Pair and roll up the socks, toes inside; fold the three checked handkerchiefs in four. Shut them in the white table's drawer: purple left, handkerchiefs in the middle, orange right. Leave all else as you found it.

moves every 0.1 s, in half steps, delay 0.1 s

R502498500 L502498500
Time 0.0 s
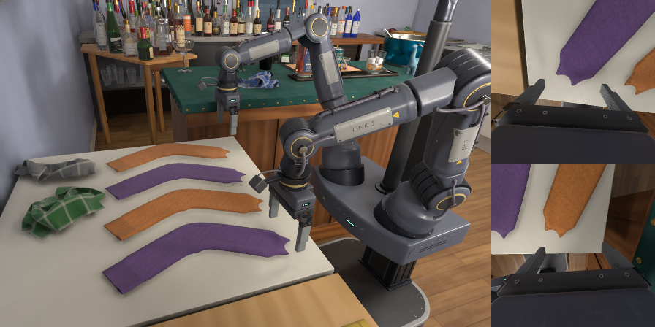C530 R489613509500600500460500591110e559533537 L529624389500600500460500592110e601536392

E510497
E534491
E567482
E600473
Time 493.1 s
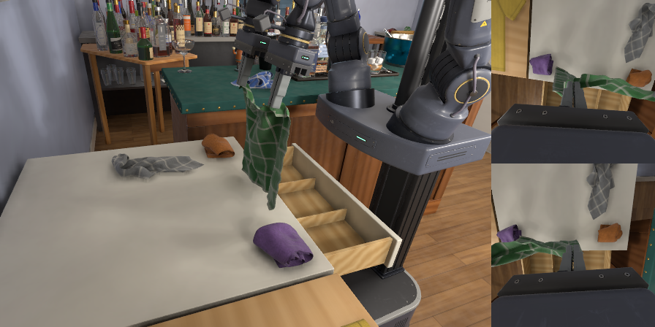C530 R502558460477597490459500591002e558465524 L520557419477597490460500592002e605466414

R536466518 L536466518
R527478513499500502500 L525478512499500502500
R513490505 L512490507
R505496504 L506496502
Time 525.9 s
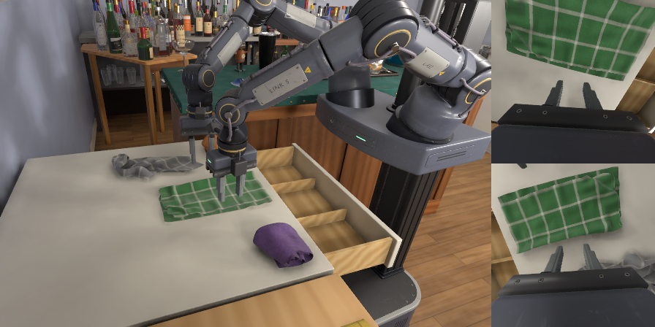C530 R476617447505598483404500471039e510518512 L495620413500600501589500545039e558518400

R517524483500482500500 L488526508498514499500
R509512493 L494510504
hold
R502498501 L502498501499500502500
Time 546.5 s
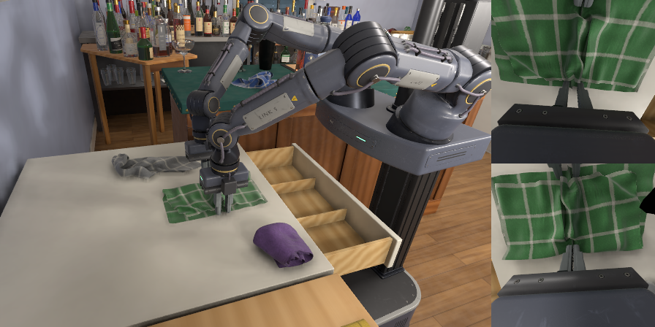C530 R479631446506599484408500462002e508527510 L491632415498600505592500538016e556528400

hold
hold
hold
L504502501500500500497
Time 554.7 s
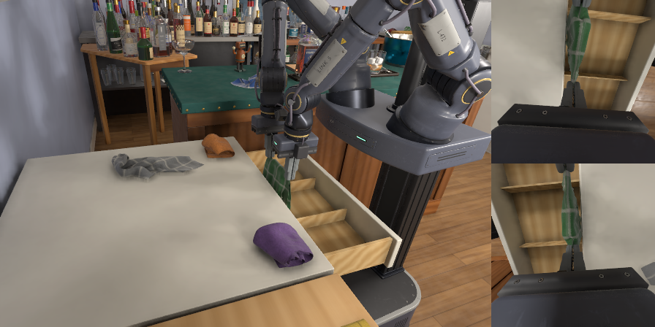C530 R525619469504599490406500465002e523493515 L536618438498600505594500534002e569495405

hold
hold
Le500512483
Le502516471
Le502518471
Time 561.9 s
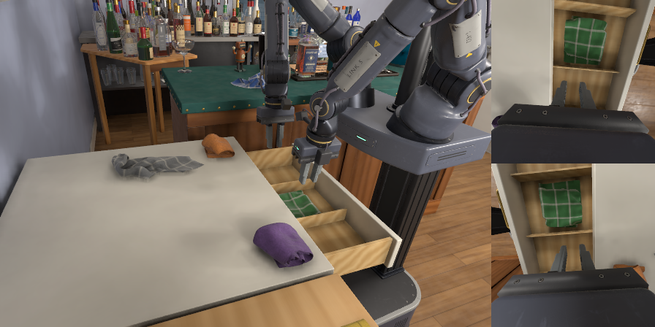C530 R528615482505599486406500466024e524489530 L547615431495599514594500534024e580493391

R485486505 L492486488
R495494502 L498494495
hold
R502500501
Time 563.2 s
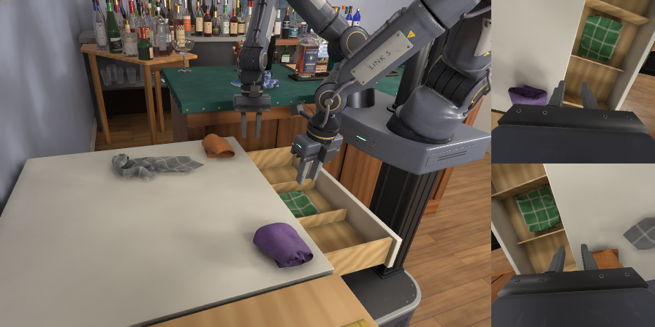C530 R505608480501598483400500493034e523491539 L543606415490599514582500557034e594489384

R429496490498534499500 L502474443502470501500
R431500491498534499500 L502476443501474503500
R432506493497534501500 L504478439501478503500
R433516496497536501500 L506480438500480500500
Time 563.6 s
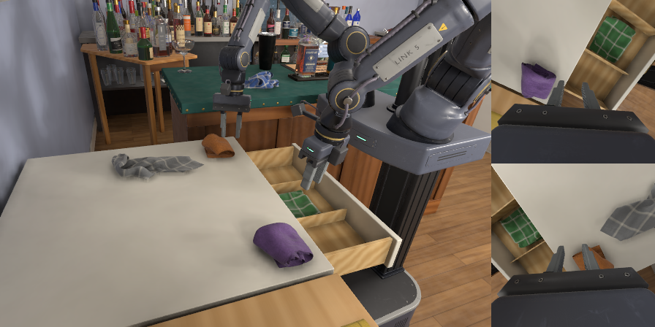C530 R491608478498598481401501515034e521494538 L543601404487598513571500570034e601486382

R436524495499536502503 L509482442500482500503
R439532496499534502500 L510482440501484503500
R441538499499534502504 L513482438501484503500
R442546501499534502500 L513482438501484503500
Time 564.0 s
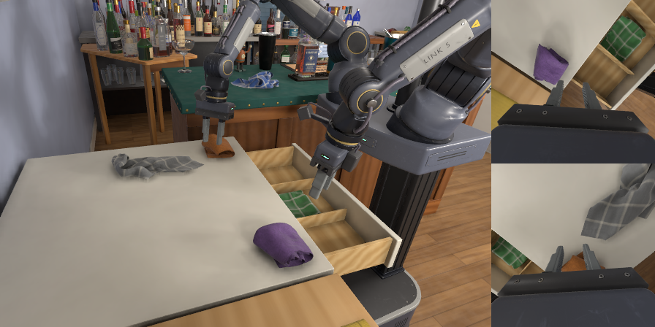C530 R476615477492598482410500544038e515502532 L545597389484598512560500580037e610485380

R448548502499532502500 L511486442501484503500
R461538502499524502500 L511490455502488501500
R473526503499516502500 L510492469500492500500
R488512504 L506494485
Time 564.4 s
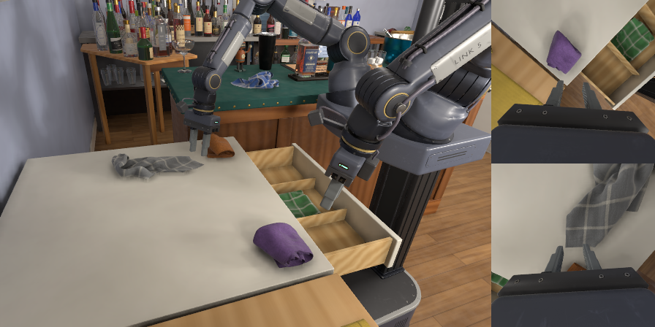C530 R466624478488598484420500560038e512510527 L547595378482598511552500585037e615485378

hold
hold
L501500503
hold
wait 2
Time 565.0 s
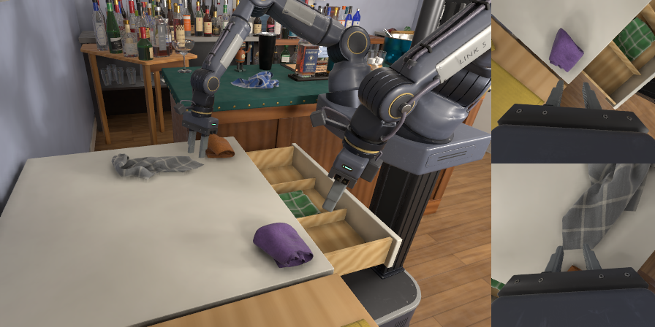C530 R466624478487598484420500560038e511510527 L547595378482598511552500585037e615485378

L501500503
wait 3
R497514501500506500500
R493526502500508500500
R495522502
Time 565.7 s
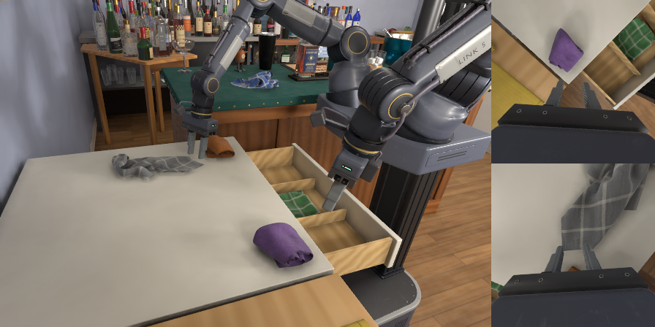C530 R466626478487598484422500562038e511511526 L547595378482598511552500585037e615485378

hold
hold
R502498501
hold
R502502501
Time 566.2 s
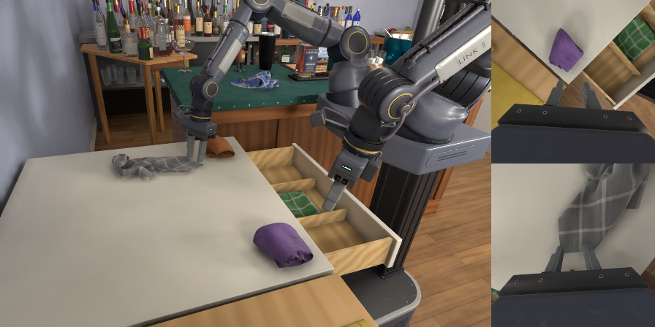C530 R465628478487598484422500563038e510513525 L547595378482598511552500585037e615485378

R502504501
R502506501
R502508501
R502512501
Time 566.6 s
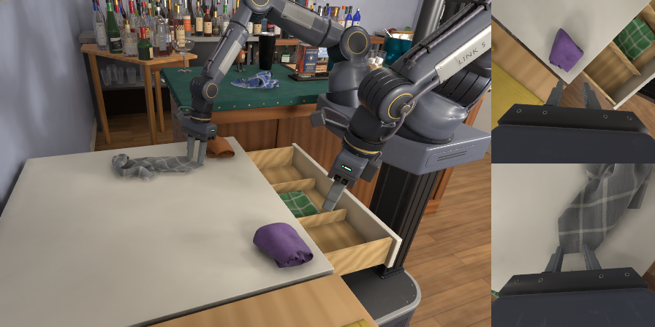C530 R465629478487598484422500563038e510514525 L547595378482598511552500585037e615485378

R501510503
R501506503
R501504503
R502502501
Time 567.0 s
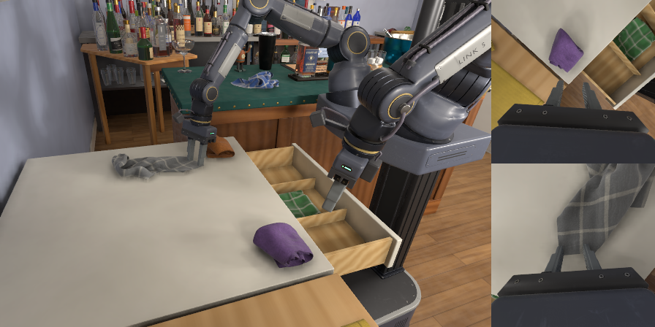C530 R465632478487598484422500563038e509515524 L547595378482598511552500585037e615485378

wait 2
R502502501500502500490
R502502501500502500490
R502502501500500500490
hold
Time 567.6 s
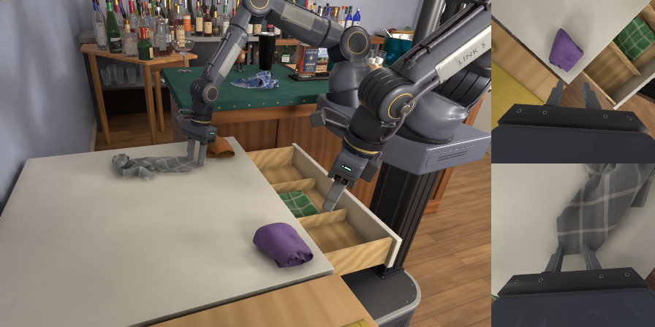C530 R465632478487598484423500563038e509515524 L547595378482598511552500585037e615485378

hold
R502502501500500500503
R502502501500500500497
hold
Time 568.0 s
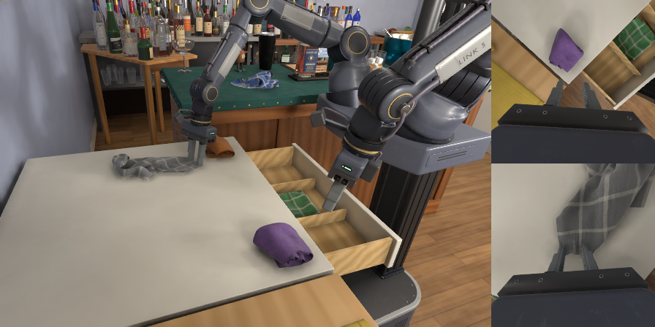C530 R465632478487598484422500563031e509515524 L547595378482598511552500585037e615485378

hold
R502502501500500500492
hold
hold
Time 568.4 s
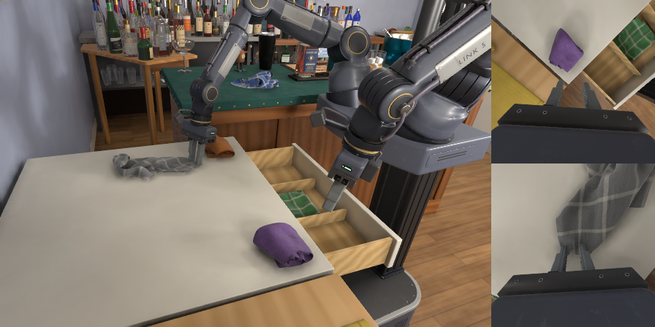C530 R465632478487598484422500563023e509515524 L547595378482598511552500585037e615485378

R502502501498500499495
hold
hold
hold
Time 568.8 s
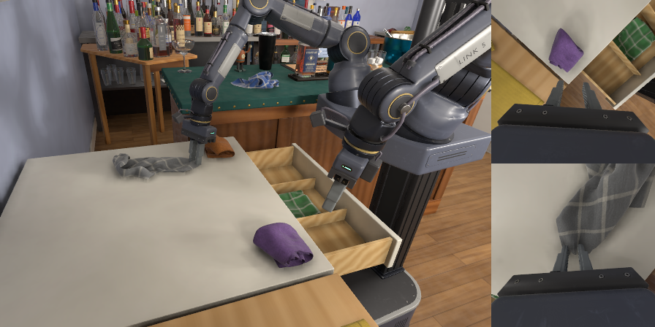C530 R465632478487598484422500563018e509516525 L547595378482598511552500585037e615485378

R501502503500500500492
hold
hold
hold
R504502501500500500497
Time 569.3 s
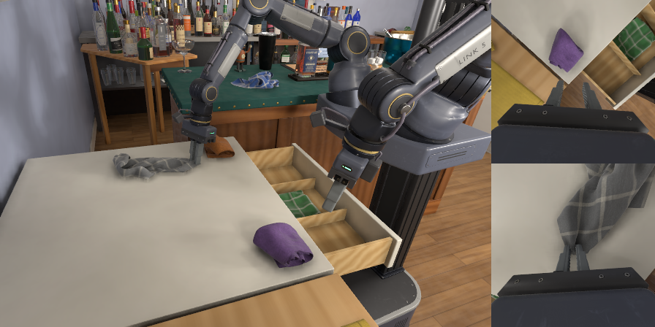C530 R465631478487598484422500563011e509516525 L547595378482598511552500585037e615485378

R504502501500500500497
hold
hold
R502504501500500500495
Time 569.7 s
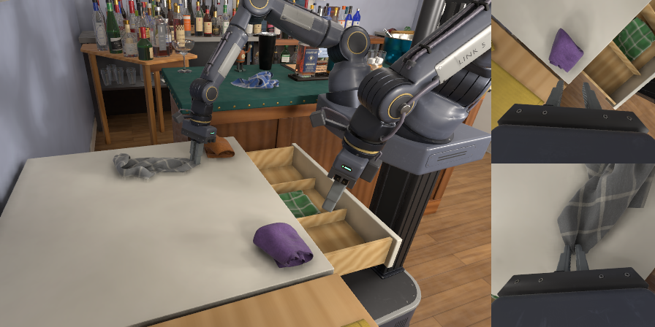C530 R465631478487598484422500563009e509515525 L547595378482598511552500585037e615485378

R502504501500500500495
hold
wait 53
R502492501
R500480500
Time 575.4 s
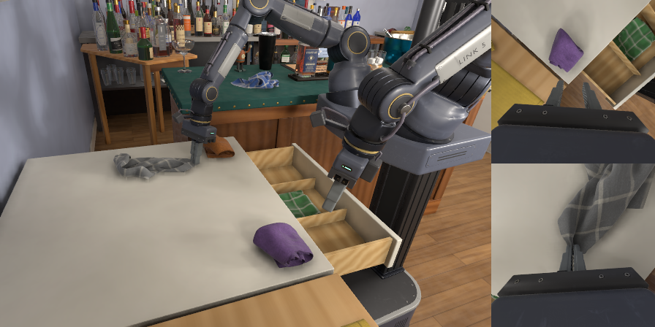C530 R465631478487598484422500563002e509515525 L547595378482598511552500585037e615485378

R499464497
R497452497
R495446496
R495444496499500502500
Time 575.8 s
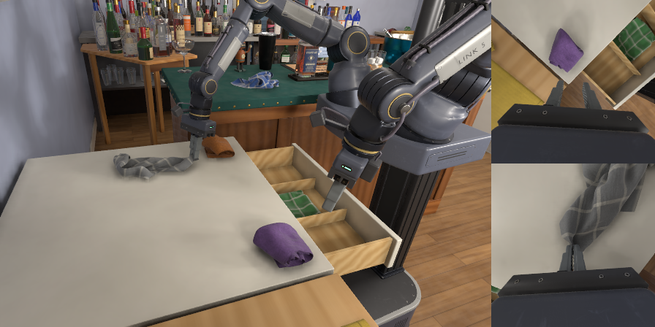C530 R464623477487598484423500563002e512510526 L547595378482598511552500585037e615485378

R491432490494500504500e514470520
R486422486492500505500
R482418487492500505500
R483418483493500506500
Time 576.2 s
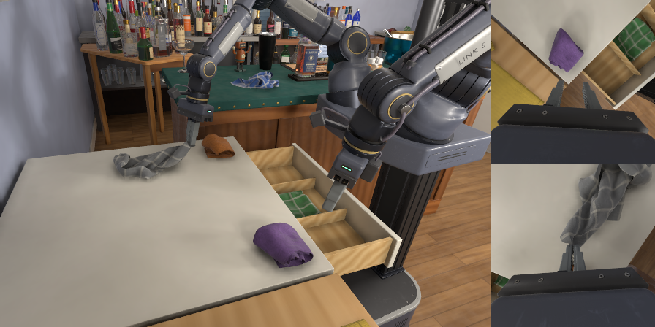C530 R462611475484597481423500563002e514504529 L547595378482598511552500585037e615485378

R486420482493500506500
R486418482493500506500
R488418481493500506500
R492418482492500505500
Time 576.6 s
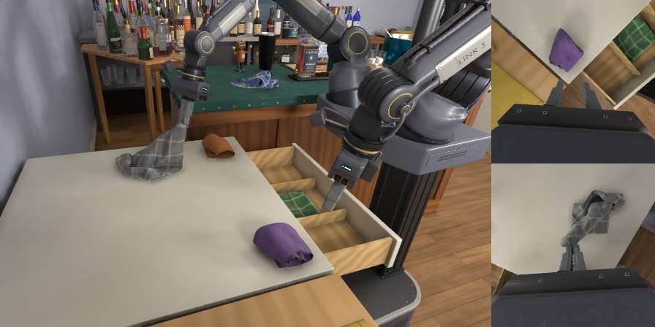C530 R457591471480595475423500563002e520495532 L547595378482598511552500585037e615485378

R498416482492500505500
R504418484493500506500
R508416479493500508500
R514420475493502506500
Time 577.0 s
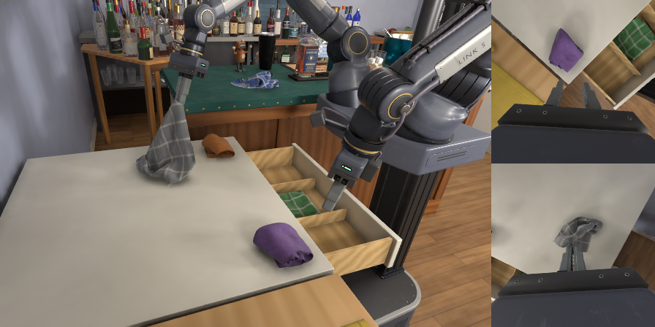C530 R457573467475592470423500563002e526488534 L547595378482598511552500585037e615485378

R516422474493502506500
R516422470492502505500
R518422468492502505500
R520426465493502506500
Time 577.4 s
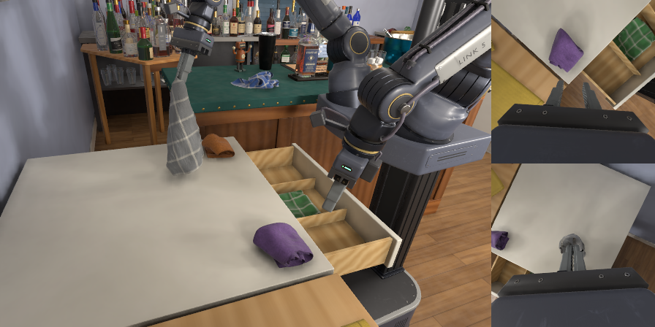C530 R460557460471589466424500565002e532481534 L547595378482598511552500585037e615485378

R523428462493502506500
R524430460493500506500e515486493
R525434458493502506500
R528440455493502506500
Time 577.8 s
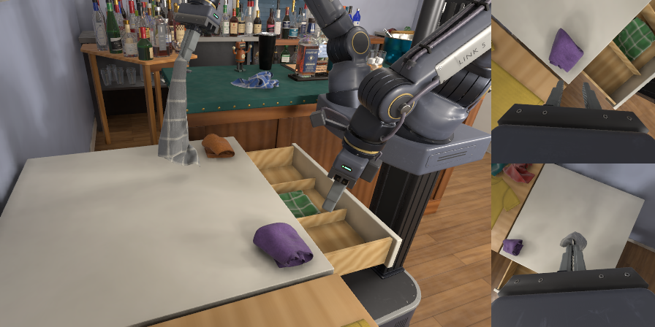C530 R465541452466586462424500565002e536477532 L547595378482598511552500585037e615485378

R530450456494502504500
R531456458495504502500
R531460458497504503500
R533464459497504503500
